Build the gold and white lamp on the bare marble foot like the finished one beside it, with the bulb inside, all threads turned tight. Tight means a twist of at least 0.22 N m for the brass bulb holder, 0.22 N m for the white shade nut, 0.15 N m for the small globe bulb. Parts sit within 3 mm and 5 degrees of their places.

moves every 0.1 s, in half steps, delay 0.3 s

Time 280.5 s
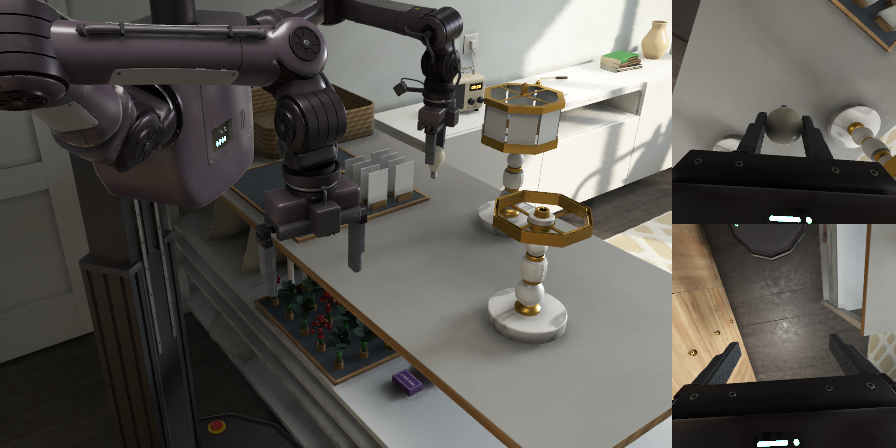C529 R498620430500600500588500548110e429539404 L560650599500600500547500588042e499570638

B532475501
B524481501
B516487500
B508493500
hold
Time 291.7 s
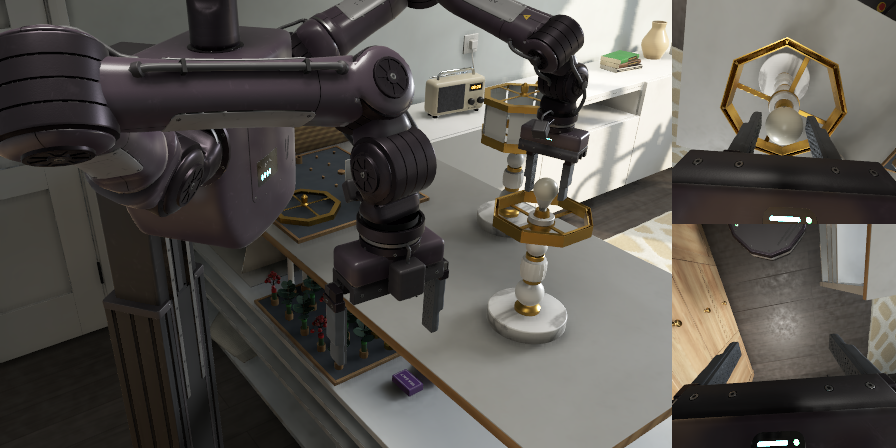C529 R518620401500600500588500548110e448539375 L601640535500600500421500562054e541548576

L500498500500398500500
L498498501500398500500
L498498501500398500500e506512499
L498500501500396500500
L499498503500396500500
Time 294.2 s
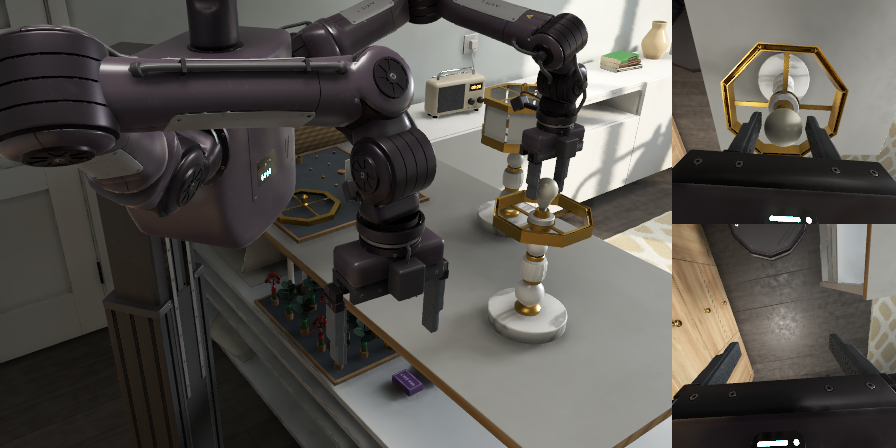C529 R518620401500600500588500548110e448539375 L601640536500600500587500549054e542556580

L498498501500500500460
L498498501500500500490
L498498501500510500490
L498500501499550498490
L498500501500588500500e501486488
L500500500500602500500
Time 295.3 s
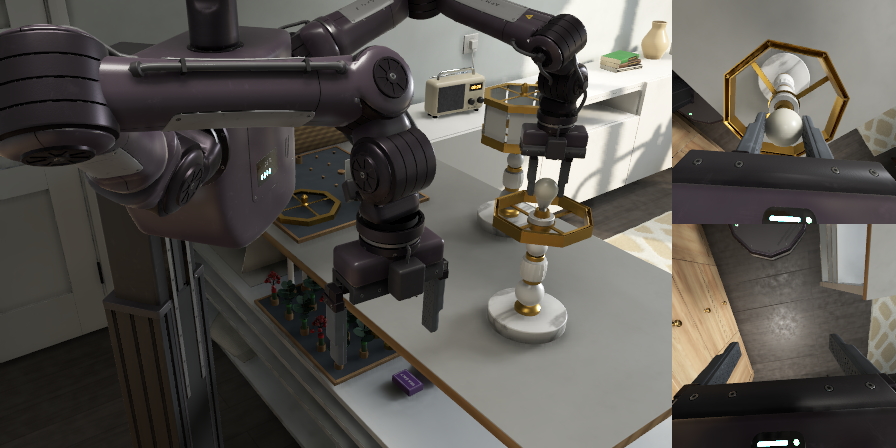C529 R518620401500600500588500548110e448539375 L601640536500600500597500476042e542553578

L497500499500606500500e503498494
L497500499499606498500e505504497
L496500500500604500500
L496500500500604500500e503504496
L496500500499604498500
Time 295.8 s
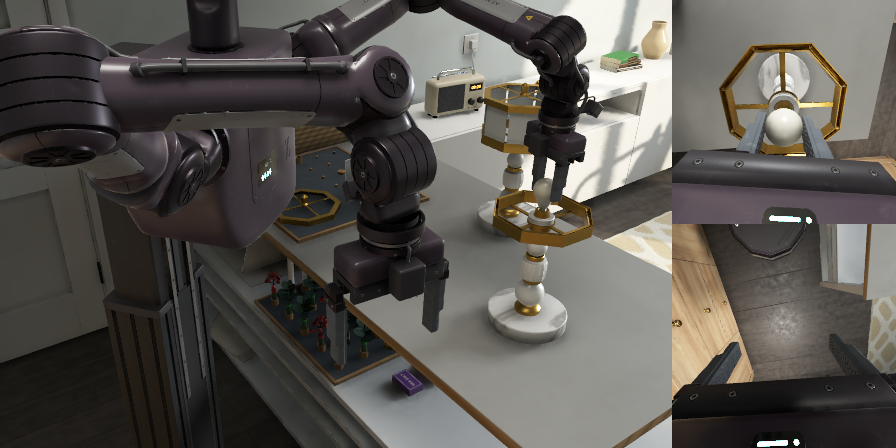C529 R518620401500600500588500548110e448539375 L601640535500600500531500405042e541550576

L496500500499604498500e504506498
L494500501500604500500
L494500501500604500500e504506498
L494500501500604500500
L495500503500604500500e503502496
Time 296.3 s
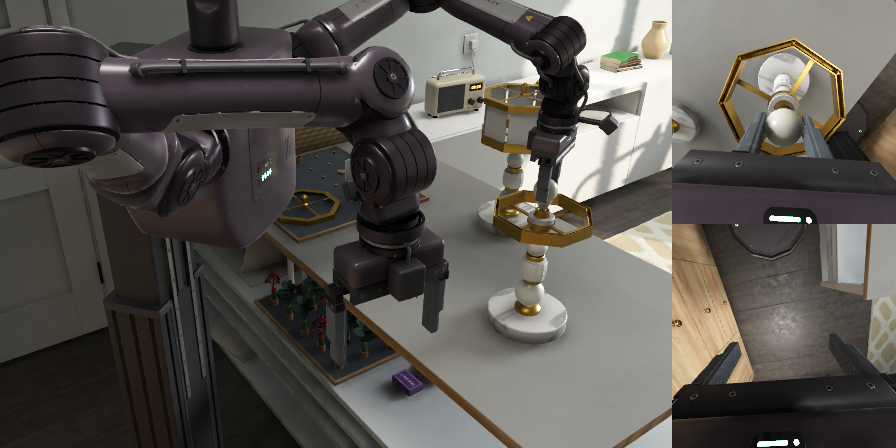C529 R518621401500600500588500548110e448540375 L601640535500600500437500423042e542550576

L495500503500604500500
L495500503500606500500
L496500505500606500500
L496500505500594500500e502496495
L497500504500554500500
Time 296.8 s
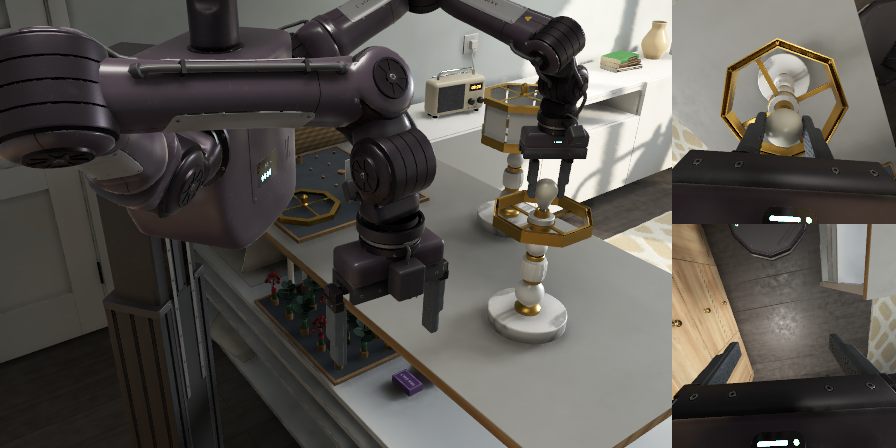C529 R518620401500600500588500548110e448540375 L601640534500600500401500512042e541550576

L497500504500518500500
hold
hold
L497500504500498500511
hold
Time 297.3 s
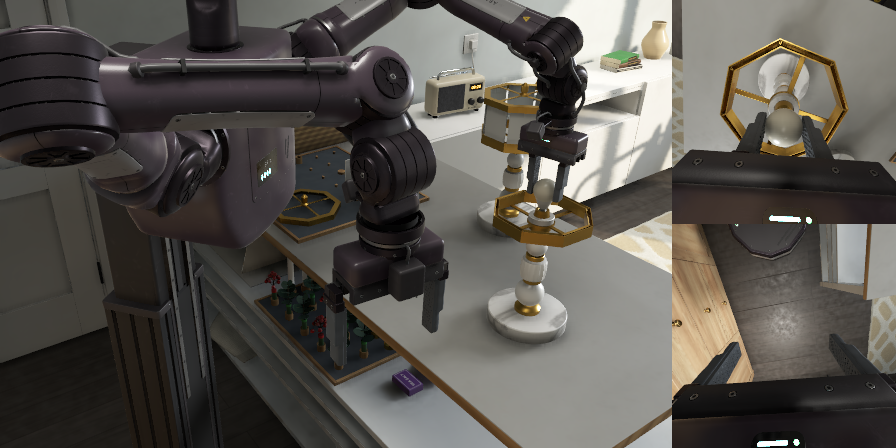C529 R518620401500600500588500548110e448539375 L600640534500600500429500570042e541548576

hold
hold
hold
hold
L499498498499490498500
L499498498500450500500
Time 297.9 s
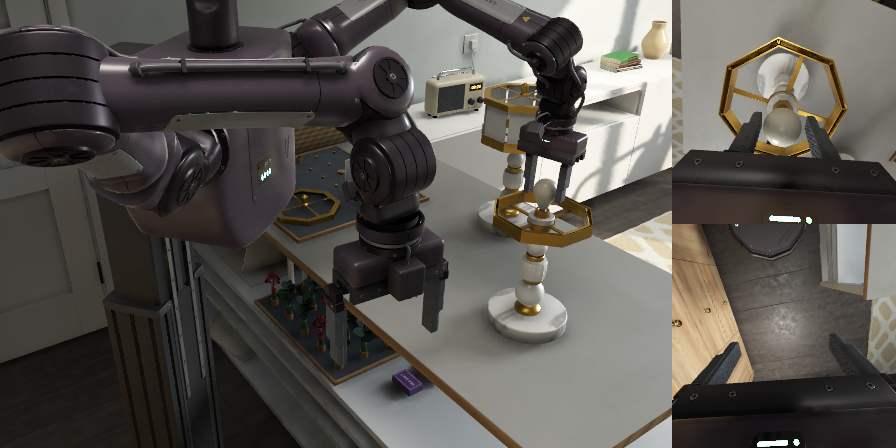C529 R518620401500600500588500548110e448539375 L600641535500600500428500570053e541548576

L498498501500412500500
L498498501500398500500
L498498501500396500500
L500498500500396500500
L500498500500396500500
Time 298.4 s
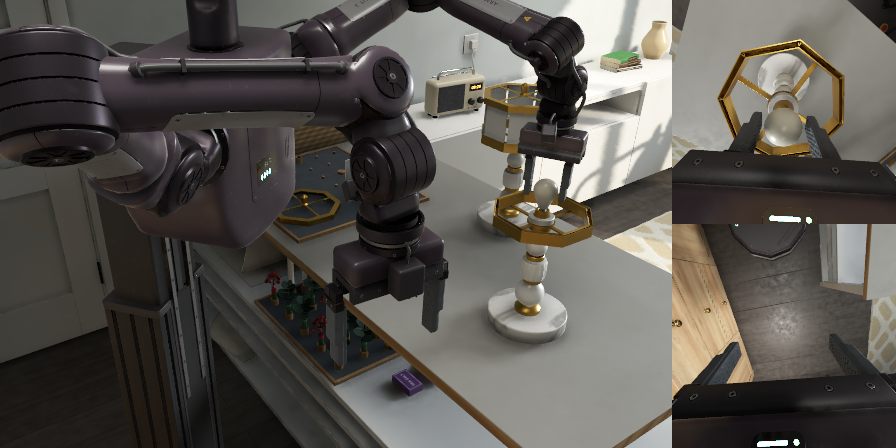C529 R518620401500600500588500548110e448539375 L601640535500600500408500540053e541550577

L498498501500396500500
L498500501500396500500e503510501
L499498503500396500500
L498498501500396500500e503502496
L498498501500396500500
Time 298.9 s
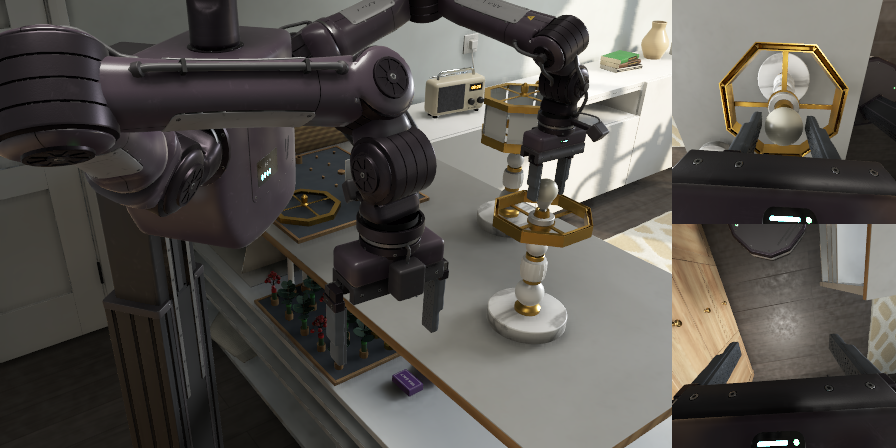C529 R518620401500600500588500548110e448539375 L601640535500600500417500444053e543556579

L498498501500394500500e504508498
L497500504500394500500e502498495
L496498502500396500500
L496496502500396500500e503502496
L496498502500396500500e502494492
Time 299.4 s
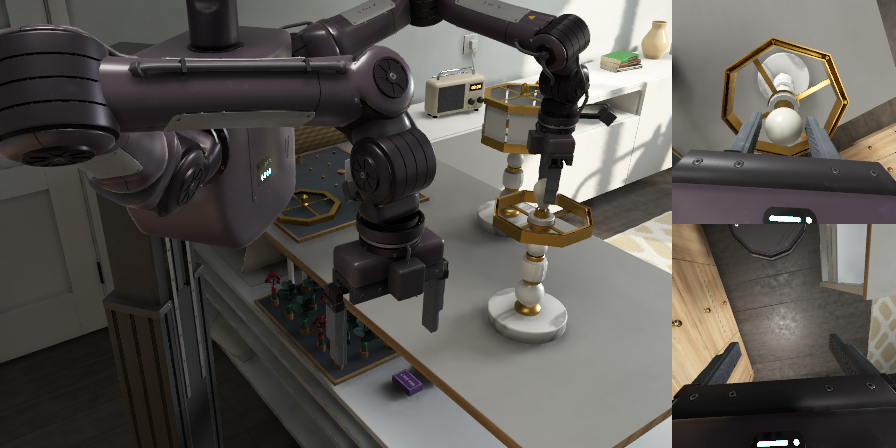C529 R518620401500600500588500548110e448540375 L601640535500600500503500400053e543557579

L496498502500396500500
L496498500500396500500e503502496
L496500502500394500500e502494492
L496498500500394500500
L496498500500396500500e503500494
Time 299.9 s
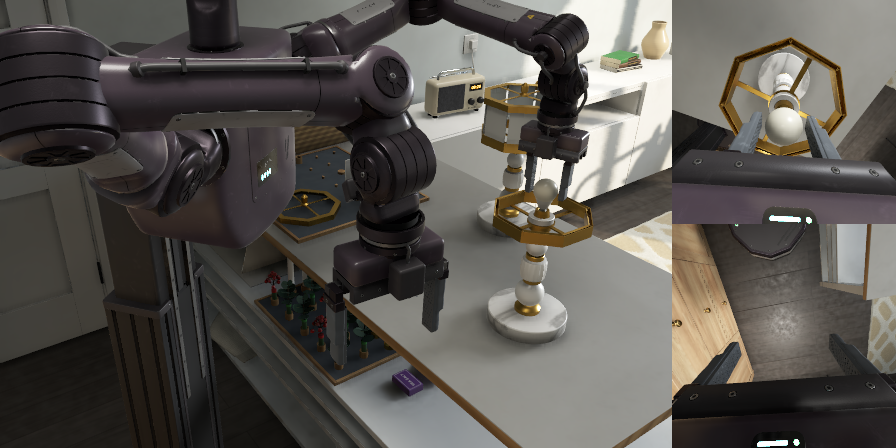C529 R518620401500600500588500548110e448539375 L601640535500600500586500449053e543557580

L496500502500406500500e502496492
L497498499500444500500
hold
hold
L496498502500500500460
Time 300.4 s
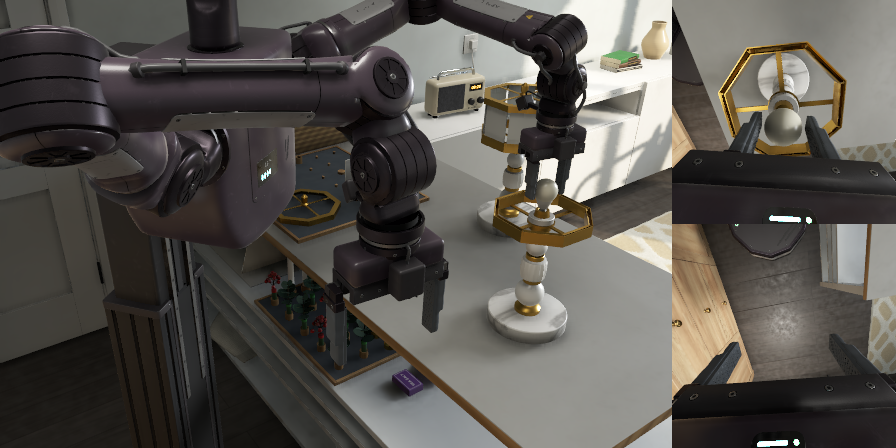C529 R518620401500600500588500548110e448540375 L601640536500600500591500542053e542556580

L496498502500500500460
L498498501500500500460
hold
hold
L497500499500500500460
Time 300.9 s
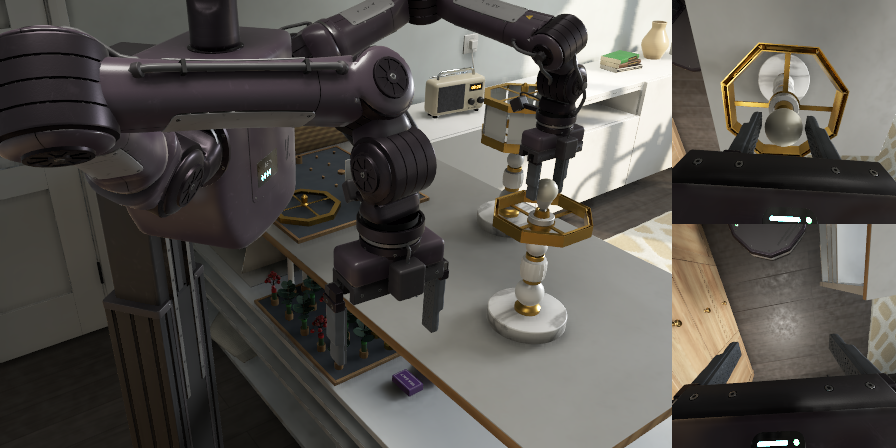C529 R518620401500600500588500548110e448540375 L600640536500600500587500550053e542556580

L498500501500500500490
L498500501499500498490
L498500501499510498490
L498500501500550500500
L498500501500588500500e501486488
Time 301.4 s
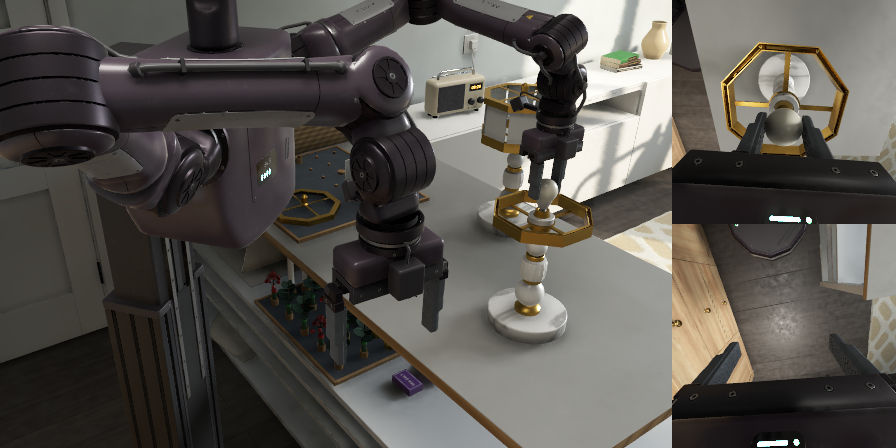C529 R518620401500600500588500548110e448540375 L601640535500600500587500550042e543556579

L500500500500602500500
L500500500500604500500
L498500501500604500500
L497500499500604500500e499480485
L497500499500604500500
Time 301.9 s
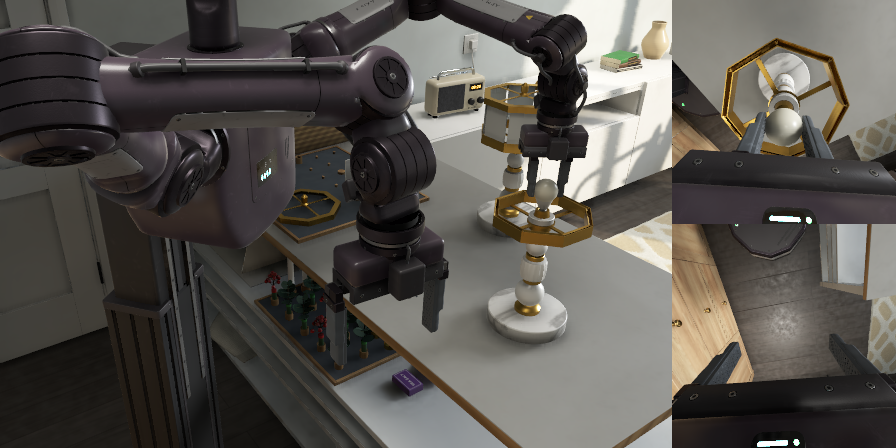C529 R518620401500600500588500548110e448540375 L601640536500600500599500486042e542554579

L497500499500604500500e502498492
L497500499500606500500
L497500499500606500500e504504495
L496500500499604498500
L496500500499604498500e504504498
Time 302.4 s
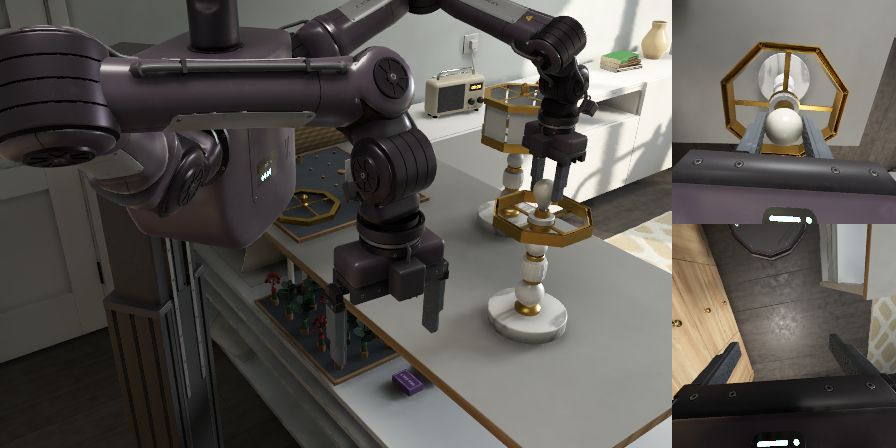C529 R518621401500600500588500548110e448540375 L601640535500600500541500409042e542550577

L496500500500604500500
L496500500500604500500e504504495
L496500500500604500500
L494500501500604500500e504506498
L494500501500604500500
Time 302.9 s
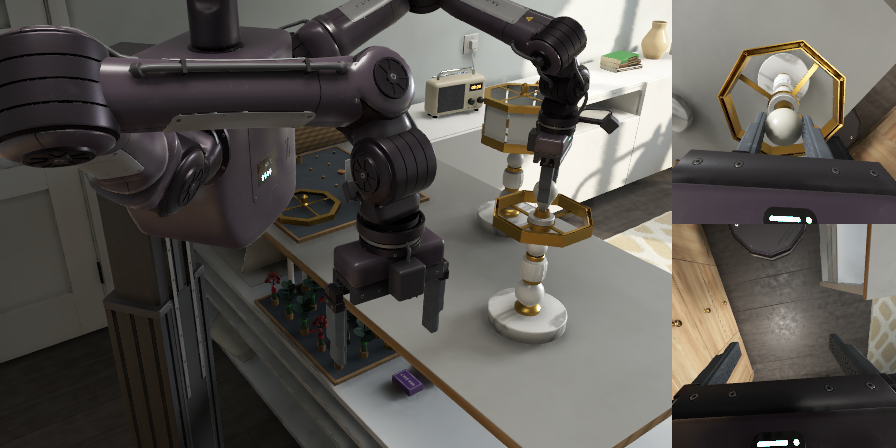C529 R518620401500600500588500548110e448540375 L601640535500600500445500416042e542550576

L495500503500606500500e503500496
L495500503500606500500e504504498
L495500503500604500500
L495500503500604500500
L496500505500594500500
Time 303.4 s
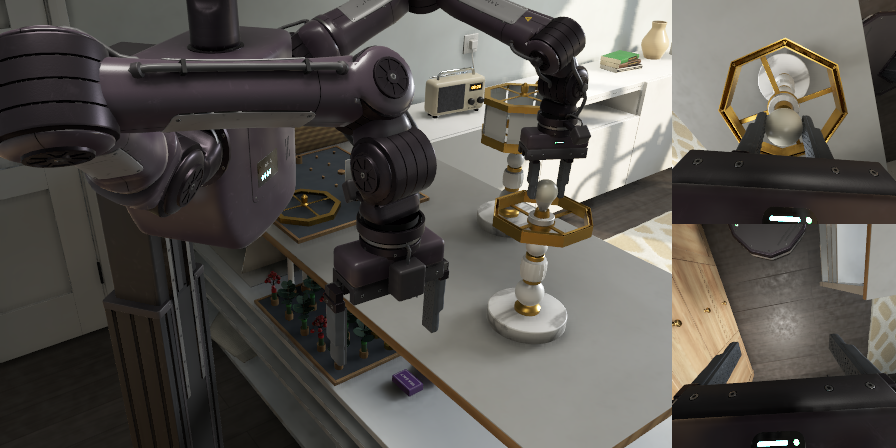C529 R518620401500600500588500548110e448539375 L601640534500600500400500502042e541550577

L497500504500556500500
hold
hold
L497500504500500500512
hold
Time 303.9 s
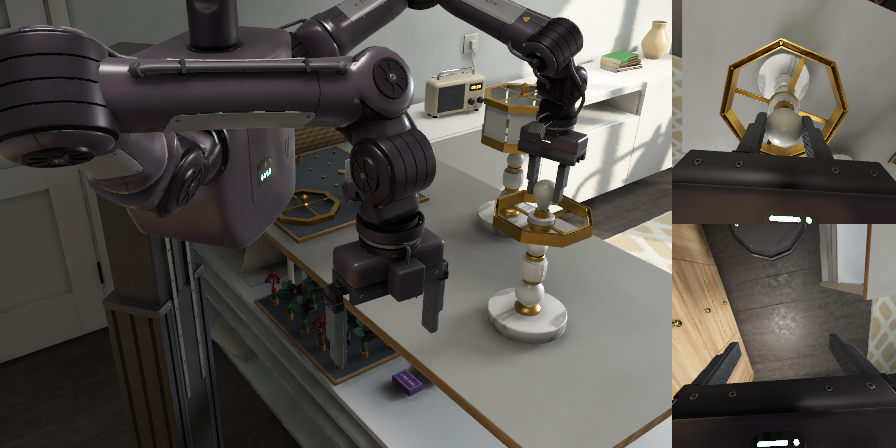C529 R518620401500600500588500548110e448539375 L600641534500600500428500569042e541548576

hold
hold
L498498501
L499498498499472498500
L499498498500430500500
L498498501500406500500
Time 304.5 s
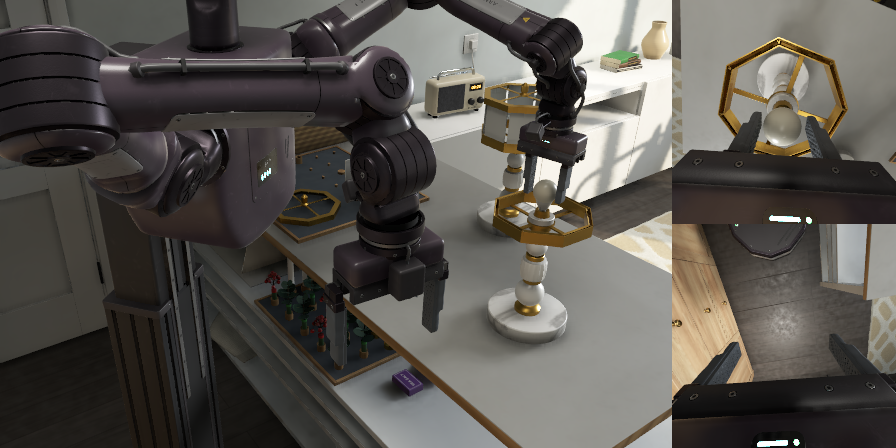C529 R518620401500600500588500548110e448539375 L600641535500600500428500570054e541548576

L500498500500398500500
L500500500500398500500e508514498
L500498500500398500500
L498498501500398500500
L498498501500398500500
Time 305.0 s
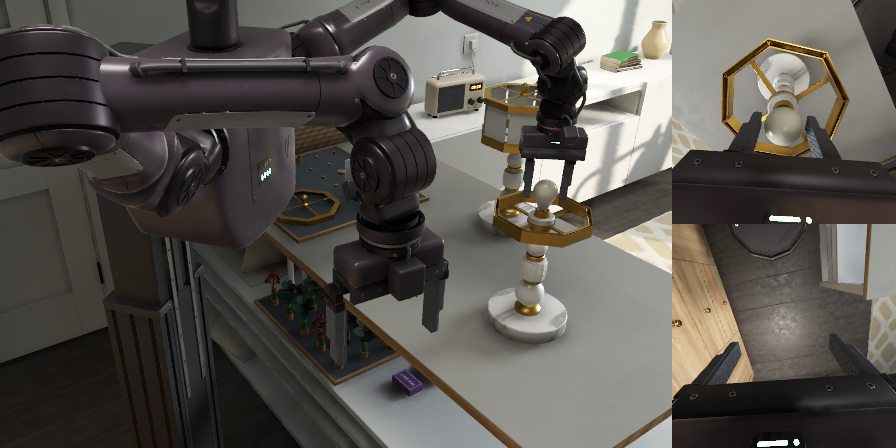C529 R518620401500600500588500548110e448539375 L601641535500600500400500503054e542552577

L498500501500398500500
L499498503500400500500e504512500
L499498503500398500500
L498498501500398500500e502498495
L496500502500398500500
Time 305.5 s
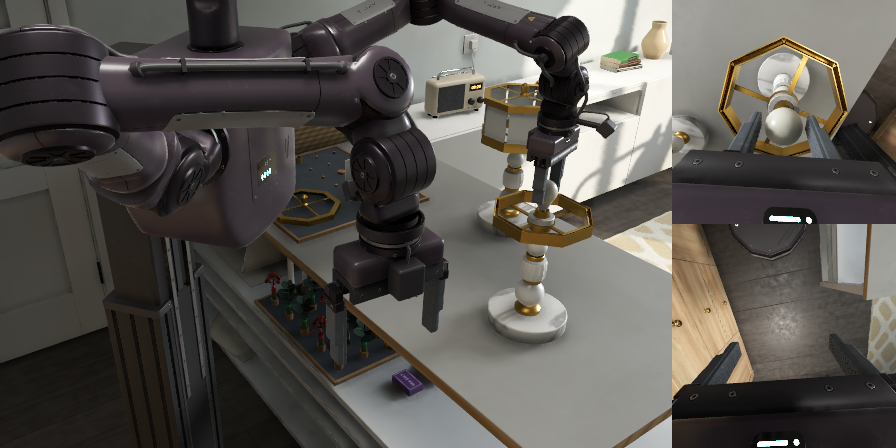C529 R518620401500600500588500548110e448539375 L601641535500600500442500419054e543556579

L496498502500398500500e502498495
L496498502500398500500e501494493
L498498501500400500500
L496498502500398500500e504502495
L496500502500398500500e502496495
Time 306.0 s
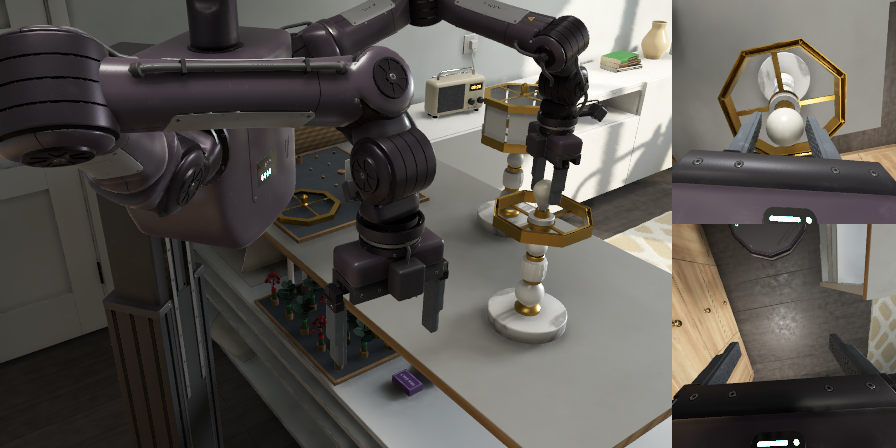C529 R518620401500600500588500548110e448540375 L601641535500600500536500407054e543557579

L496498500500398500500
L496498500500398500500e503500494
L496498502500398500500
L496498500500400500500e504506498
L496500500500398500500e502496495
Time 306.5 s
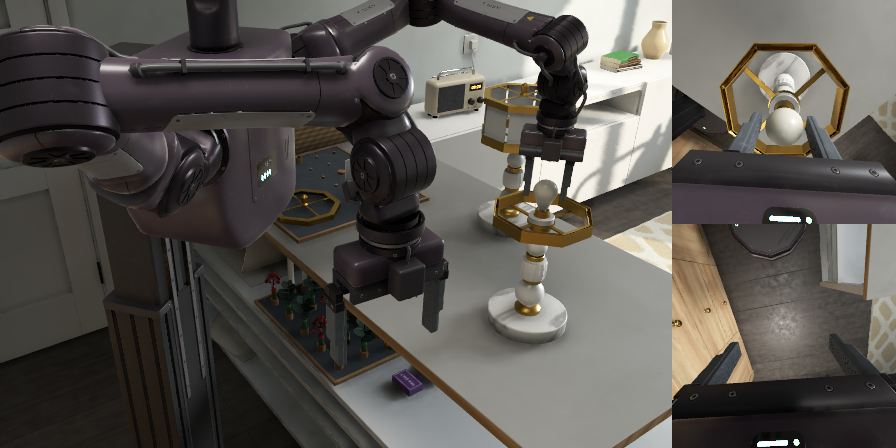C529 R518620401500600500588500548110e448540375 L601641535500600500597500477054e543557580

L496498500500398500500
L497498499500426500500e503500494
L498500501500468500500
hold
L496498502500500500497
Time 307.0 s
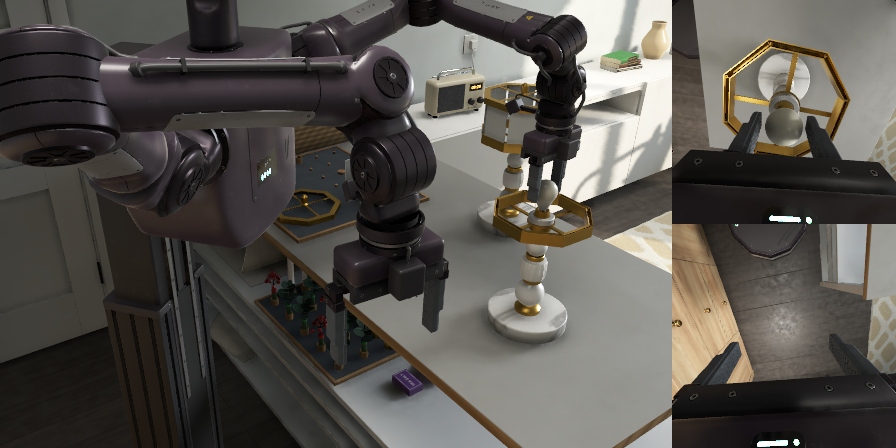C529 R518620401500600500588500548110e448539375 L600641535500600500575500566054e543557580

hold
hold
L497498499
hold
L497498499500500500497
